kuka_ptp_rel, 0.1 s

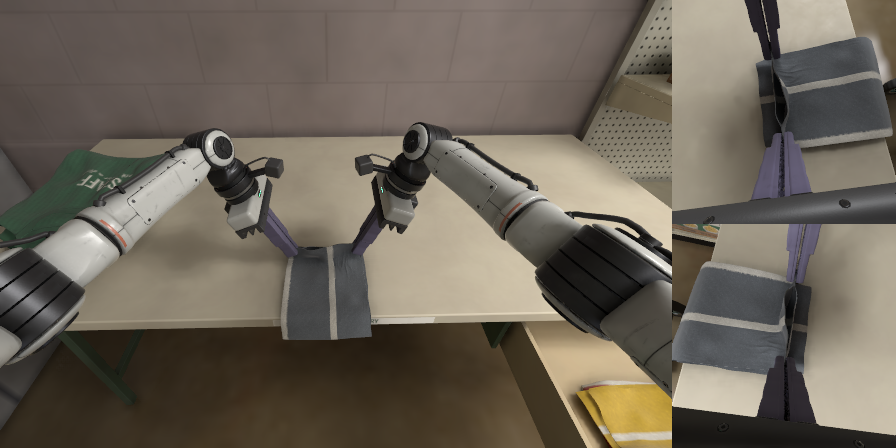R joints 74 4 -57 31 74 -80 -71, 648 -48 859, 5 38 -92, 100 3 7, 2. L joints 69 14 -55 44 76 -81 -68, 644 95 858, 8 -41 -91, -100 -3 -8, 3. Torso joints 356. Base. Head 0 40. Camera 155 0 1334, 77 0 -64, 0 -100 0

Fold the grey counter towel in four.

R: GRIP(22.2)
L: GRIP(21.7)
